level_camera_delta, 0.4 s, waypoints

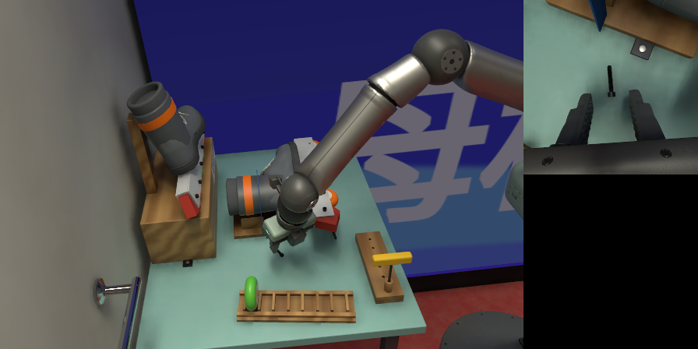R -9 783 801, -18 93 33, 87 0 50, 36. Base. Camera 833, -4 58 81, 100 7 0

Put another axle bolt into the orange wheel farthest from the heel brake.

R499514502500500500488 B500500500
